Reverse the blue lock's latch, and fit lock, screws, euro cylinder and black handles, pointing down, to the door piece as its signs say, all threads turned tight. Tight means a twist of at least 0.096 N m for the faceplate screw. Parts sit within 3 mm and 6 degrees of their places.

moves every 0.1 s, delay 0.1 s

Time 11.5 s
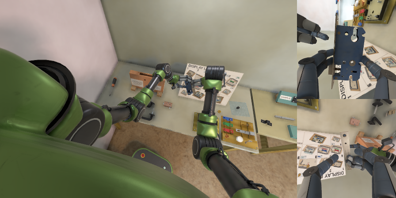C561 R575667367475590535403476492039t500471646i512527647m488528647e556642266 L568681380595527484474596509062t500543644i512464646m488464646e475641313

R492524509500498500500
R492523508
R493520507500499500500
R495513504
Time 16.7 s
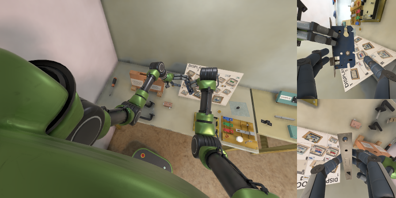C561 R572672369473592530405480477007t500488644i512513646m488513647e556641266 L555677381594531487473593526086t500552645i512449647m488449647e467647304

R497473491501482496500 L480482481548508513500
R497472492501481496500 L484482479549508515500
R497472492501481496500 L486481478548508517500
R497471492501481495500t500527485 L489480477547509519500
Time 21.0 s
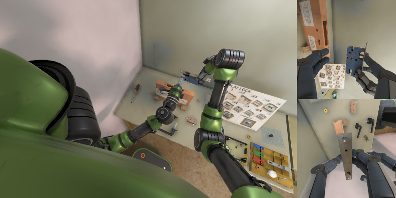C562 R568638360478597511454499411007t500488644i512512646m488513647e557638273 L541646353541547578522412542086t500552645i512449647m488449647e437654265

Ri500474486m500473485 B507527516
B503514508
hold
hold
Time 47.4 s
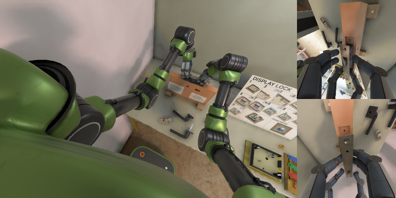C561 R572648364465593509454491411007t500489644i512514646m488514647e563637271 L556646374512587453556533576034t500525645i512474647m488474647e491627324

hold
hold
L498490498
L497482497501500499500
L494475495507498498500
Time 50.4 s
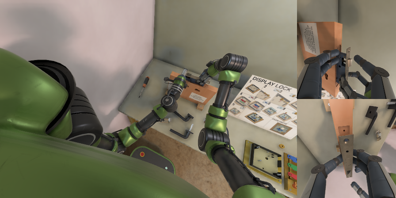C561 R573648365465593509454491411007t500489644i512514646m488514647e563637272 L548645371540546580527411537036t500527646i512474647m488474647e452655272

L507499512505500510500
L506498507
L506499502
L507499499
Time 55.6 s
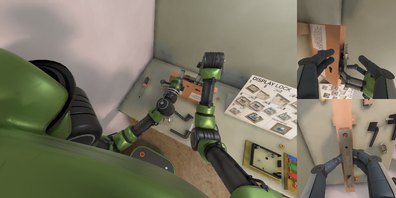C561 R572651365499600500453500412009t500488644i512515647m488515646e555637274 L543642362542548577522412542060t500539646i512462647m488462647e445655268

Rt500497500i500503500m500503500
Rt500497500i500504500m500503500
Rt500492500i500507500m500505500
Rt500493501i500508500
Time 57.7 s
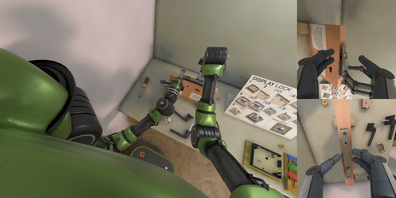C561 R572645364500600500453500412027t500477645i512522646m488522646e555635277 L543642362542548577522412542060t500539646i512462647m488462647e445655268

hold
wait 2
Rt500492503i500507503m500507503
Rt500475505i500524505m500524505
Rt500460503i500539503m500539503
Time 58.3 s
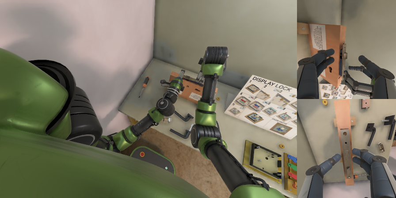C561 R572644365500600500453500412035t500473647i512525648m488525648e555635277 L543642362542548577522412542060t500539646i512462647m488462647e445655268

Rt500460498i500540498m500540498
Rt500470495i500531495m500531495
hold
hold
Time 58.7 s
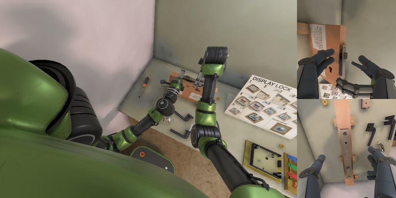C561 R572644365500600500453500412122t500429647i512569648m488569648e555635277 L543642362542548577522412542060t500539646i512462647m488462647e445655268

hold
R509505494502506498500t500504500i500497500m500497500 L497500500500500499500t500504500i500496500m500496500
R519511489504514496500t500512500i500489500m500488500 L493502501500500498500t500513500i500487500m500488500
R535521480507524494500i500489500 L489503503t500515500i500485500m500485500
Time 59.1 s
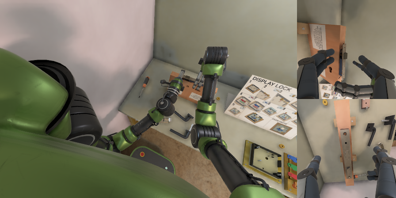C561 R573645364501600500451501413126t500428646i512571647m488571647e555636275 L542643362543547577522412542063t500541646i512461647m488460647e444655267

R547528473510532492500t500511499i500490499m500490499 L486505504500499497500m500489500
R554538463512537491500t500511499i500490499m500490499 L483506506499499497500
R554544456512539490500t500511500i500489500m500489500 L480507507499498496500
R542552449509536493500t500512500i500488500m500488500 L477508508499498496500
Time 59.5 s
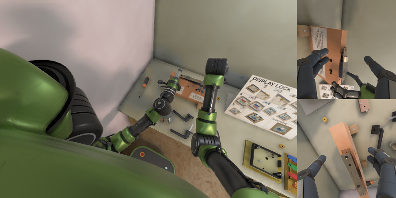C561 R587655356510599509425514435095t500443645i512556647m488556646e555644262 L538644364544547577519412543089t500554646i512448647m488448647e441654265

R528559444505531498500t500513496i500488498m500488497 L475509508499498496500
R512564441501523503500t500512493i500488494m500488493 L475509508499498496500
R502567441497518506500t500513486i500488488m500487487 L477508508
R495565445495513509500t500512487i500488486m500488487 L480507507500499497500
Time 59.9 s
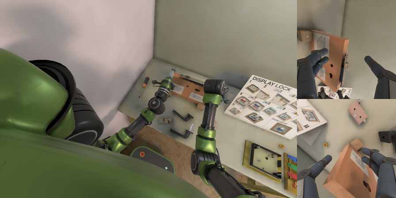C561 R596673338515598510408518464064t500459641i512541643m488540642e553651245 L530647367544546577514412545090t500554646i512447647m488448647e438654261

R492560451493510510500t500511491i500489490m500489491 L483506506500499497500
R492548460494508509500t500511496i500489495m500490496 L486505505
R492536471495506507500t500510499i500490499m500491499 L489504503499499498500
R495521482t500511500i500488500m500489500 L492503502
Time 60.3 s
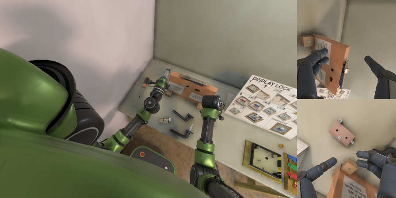C561 R594692323506600503404507474036t500473630i512527631m488526631e552654235 L525649370545545577511411545090t500554646i512447647m488448647e437653259

R497510491t500505498i500496498m500495498
Rt500502500i500497499m500497499 L498500500
Rt500504498i500496498m500497498
Rt500511495i500491497m500492497
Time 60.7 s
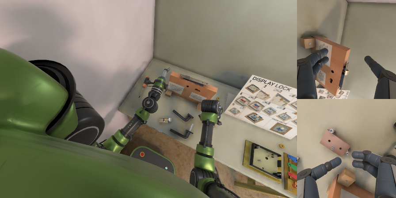C561 R593696320504600501403504476022t500480629i512519630m488519630e551654233 L524650370545545577510412546090t500554646i512447647m488448647e437653258

Rt500501500i500499500m500499500
Rt500505498i500496499m500495499
Rt500496503i500502502m500502502
hold
Rt500496503
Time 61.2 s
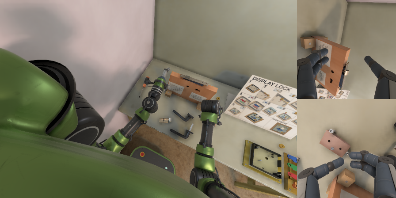C561 R593696320504600501403504476015t500484629i512515630m488516630e551654233 L524650370545545577510412546090t500554646i512447647m488448647e437653258

Rm500501501
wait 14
R499505499
R499511499
R499515499
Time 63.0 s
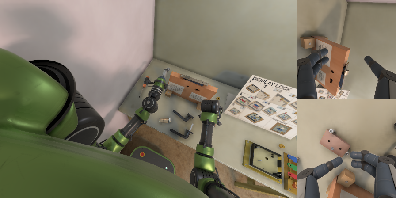C561 R592697320504600501403504476016t500483630i512516630m488517631e551654233 L524650370545545577510412546090t500554646i512447647m488448647e437653258

R499515500
R499511500
hold
hold
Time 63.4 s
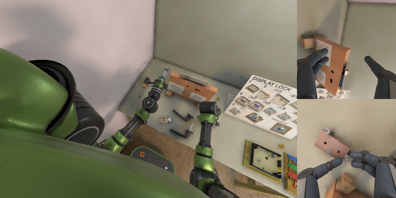C561 R592701321504600501403504476016t500483629i512516630m488517631e551654233 L524650370545545577510412546090t500554646i512447647m488448647e437653258

hold
hold
R499501499t500504500i500495500m500495500
hold
R499500499t500504501m500495500
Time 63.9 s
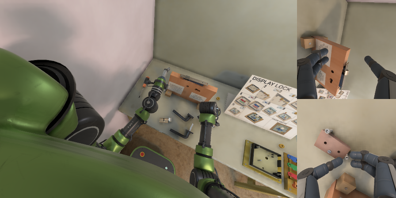C561 R592701321504600501403504476010t500485629i512513630m488513631e551654233 L524650370545545577510412546090t500554646i512447647m488448647e437653258

Rt500504501i500495500m500495500
Rt500504501i500495500m500495500
Rt500504500m500495500
Rt500499500i500501500m500495500
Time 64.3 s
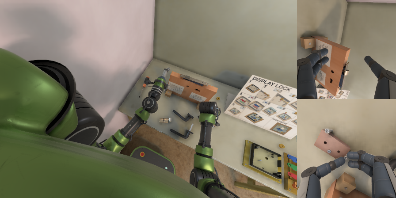C561 R592701321504600501403504476002t500489629i512509631m488508631e551654233 L524650370545545577510412546090t500554646i512447647m488448647e437653258

Rt500500499i500499500m500500499
Ri500499499m500502500
Rt500500501
Rt500500501
hold
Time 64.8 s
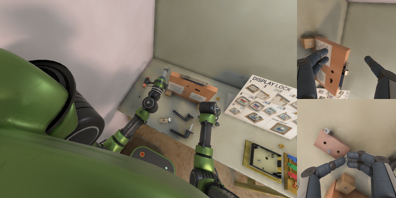C561 R592701321504600501403504476003t500489629i512509631m488508631e551654233 L524650370545545577510412546090t500554646i512447647m488448647e437653258

hold
R500496499 L498501499500499500500
R500491499 L497502499
R500483499 L496503498499498500500
R500476500 L495503498
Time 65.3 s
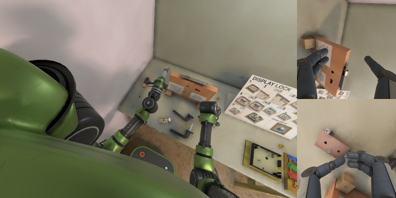C561 R592699320504600501403504476003t500488630i512509631m488508631e551654233 L523650370544545578510412546090t500554646i512447647m488448647e437653258

R499470500 L494504498498498500500
R496465503500500499500 L493505498498498500500
R489459510500501496500 L492506498498497499500
R480454520500502493500 L492507498498497499500
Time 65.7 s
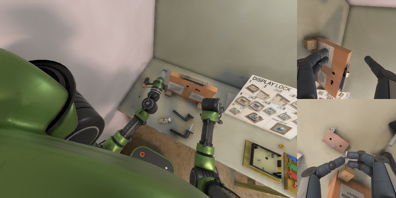C561 R591689322505600501403505476003t500488630i512509631m488508631e552654235 L521652370542547578508413548090t500554646i512447647m488448647e436653257

R471449531502502492500 L491508498497496499500
R463446539504502492500 L490508498497496500500
R458445545506501493500t500501499 L489509498497496500500
R456446548507501494500 L489509497497496499500
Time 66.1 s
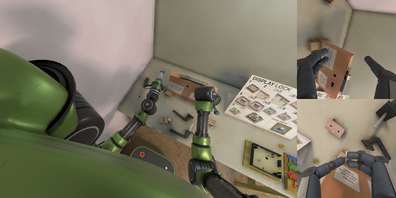C561 R582672333514599504403514479003t500488630i512509631m488508631e550651247 L518655370539549578506414551090t500554646i512447647m488448647e435653256

R455447550507500495500 L488509497497496499500
R454449551508499496500 L489509497497496499500
R454450552508498497500 L489509497497496499500
R454453553508498497500 L490509497497496499500
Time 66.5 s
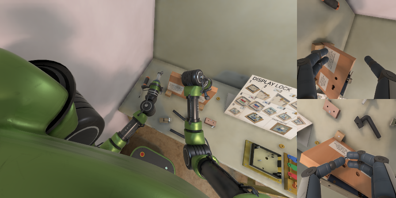C561 R568656350519597512404521480003t500489629i512509631m488508631e545644263 L515658369536551578503416554090t500554646i512447647m488448647e434652254

R454457556508497497500 L491508497498496499500
R455464557507497497500 L492507498498496500500
R459478554 L492506498498497500500
R466494548 L493505498498497500500
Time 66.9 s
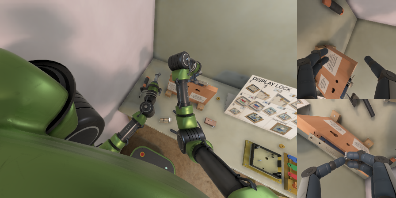C561 R554644368522596519406526479003t500489629i512509631m488508631e538634278 L512661369534553578500417556090t500554646i512447647m488448647e433652253

R478508533500500500500 L494505498
R488516519 L495504497499498499500
R496516507 L496504497499498499500
R499511501 L497503497
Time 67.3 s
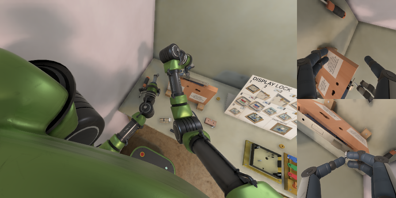C561 R549648377522596519406526479003t500489629i512509631m488508631e535629283 L510662368532554578498418558090t500554646i512447647m488448647e433651252

R500506499 L498501498499499500500
hold
hold
hold
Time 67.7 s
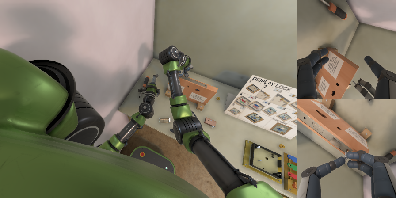C561 R548650377522596519406526479003t500489629i512509631m488508631e535629283 L509663368531555578497419558090t500554646i512447647m488448647e432651252

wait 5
R501499498
hold
hold
hold
R500501498499500501500
R500502498497500502500
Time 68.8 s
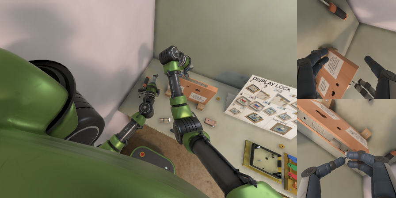C561 R548650377522596519406526479003t500489629i512509631m488508631e535629283 L509663368531555578497419558090t500554646i512447647m488448647e432651252

R500502498
R500502498498500502500
hold
R500501498
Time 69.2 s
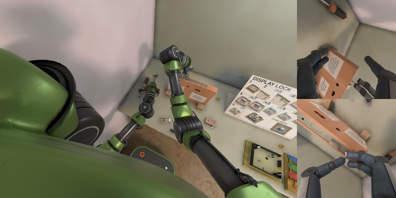C561 R548651377520597516405523478003t500489629i512509631m488508631e536628283 L509663368531555578497419558090t500554646i512447647m488448647e432651252

R500501498
hold
R499500498
R499500497
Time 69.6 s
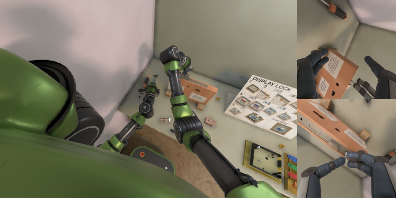C561 R548651377520597516405523478003t500489629i512509631m488508631e536629283 L509663368531555578497419558090t500554646i512447647m488448647e432651252

hold
hold
hold
hold
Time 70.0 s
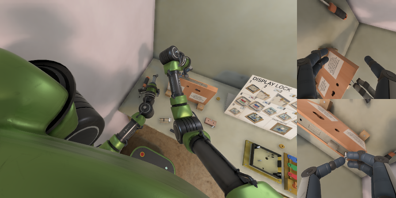C561 R548651377520597516405523478003t500489629i512509631m488508631e536629283 L509663368531555578497419558090t500554646i512447647m488448647e432651252

hold
R501500500496500502500
R502500500492500505500
R503499501490500508500
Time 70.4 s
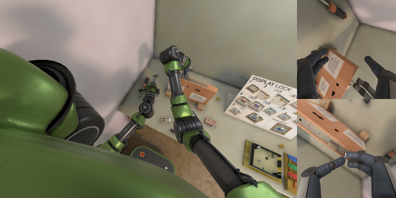C561 R548652377518598513405521477003t500489629i512509631m488508631e536627285 L509663368531555578497419558090t500554646i512447647m488448647e432651253

R503499502490500509500
R504499502490500510500
R503499501490500510500
R504499501490500509500
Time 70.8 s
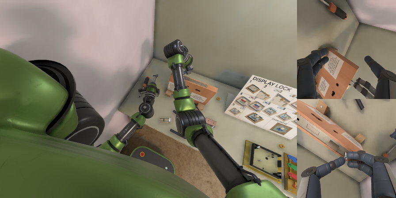C561 R548652377508600502403508476003t500489629i512509631m488508631e538622290 L509663368531555578497419558090t500554646i512447647m488448647e432651252

R503499501491500508500
R502500501494500506500
R501501500
hold
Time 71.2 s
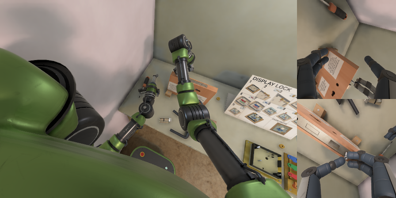C561 R549652378500600494403499475003t500489629i512509631m488508631e540618294 L509663368531555578497419558090t500554646i512447647m488448647e432651252

R501501498
hold
hold
hold
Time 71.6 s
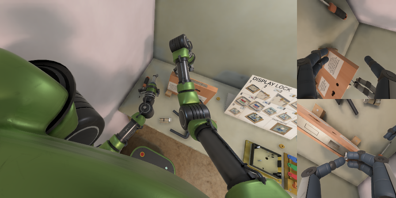C561 R549652378500600494403498475002t500489629i512509630m488508631e540618294 L509663368531555578497419558090t500554646i512447647m488448647e432651252

hold
hold
R500502498
R500503498
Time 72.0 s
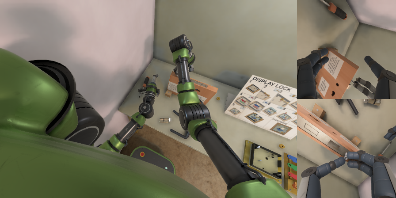C561 R549652378500600493403498475003t500489629i512509630m488508631e540618293 L509663368531555578497419558090t500554646i512447647m488448647e432651252

R500505498
R500506499
hold
hold
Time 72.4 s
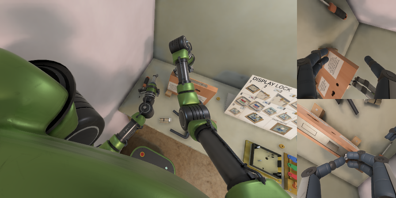C561 R549654378500600493403498476003t500489629i512509630m488508631e540618293 L509663368531555578497419558090t500554646i512447647m488448647e432651252

hold
hold
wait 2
Rt500499500i500501500m500501500
Rt500497500i500502500m500503500
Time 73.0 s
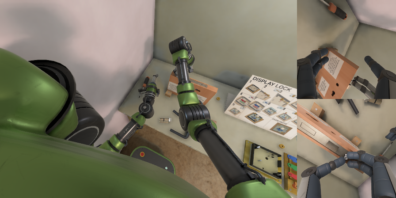C561 R549655378500600494403498475003t500489629i512509630m488508631e540618293 L509663368531555578497419558090t500554646i512447647m488448647e432651252

Rt500496500i500504500m500504500
Rt500495500i500505500m500505500
Ri500505500m500506500
Ri500504500
